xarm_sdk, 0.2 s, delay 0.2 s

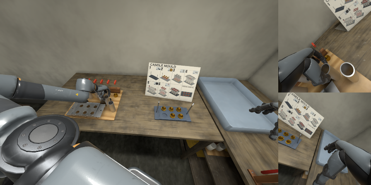R 515 -328 298, 0 -1 -100, 99 15 -1, 96, tips 17 -13 122, 29 106 123, 6 107 125, -18 107 121. L 441 487 117, 0 -1 -100, -99 -14 1, 19, tips 16 -21 123, 26 -70 124, 6 -45 63, -13 -42 57. Base. Head 27 45. Camera 123 37 647, 63 32 -70, 46 -89 0
right.set_servo_cartesian([514.8, -328.4, 297.8, -179.6, 0.6, 98.5])
right.set_gripper_position(850)
right.move_thumb(16.9, -12.7, 121.9)
right.move_index(29.1, 106.0, 123.5)
right.move_middle(5.6, 107.1, 124.6)
right.move_ring(-18.0, 106.9, 121.0)
left.set_servo_cartesian([441.0, 487.1, 117.4, 179.7, -0.8, -82.1])
left.set_gripper_position(171)
left.move_thumb(15.6, -21.5, 123.2)
left.move_index(25.6, -69.6, 124.4)
left.move_middle(5.6, -44.9, 63.5)
left.move_ring(-13.5, -42.1, 56.7)
base.move(0.0, 0.0, 0.0)
head.move(27.1, 44.6)

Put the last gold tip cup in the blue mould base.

right.set_servo_cartesian([514.6, -328.7, 297.8, -179.7, 0.6, 98.5])
right.move_thumb(16.8, -12.7, 121.9)
right.move_index(29.1, 105.9, 123.5)
right.move_middle(5.6, 107.0, 124.6)
right.move_ring(-18.0, 106.8, 121.1)
left.set_servo_cartesian([441.1, 484.2, 111.1, 179.3, -1.4, -82.1])
left.set_gripper_position(40)
left.move_thumb(20.6, -39.5, 119.2)
left.move_index(23.6, -52.6, 119.4)
left.move_middle(5.6, -44.9, 63.4)
left.move_ring(-13.5, -43.2, 56.7)
base.move(0.0, 0.1, 0.0)
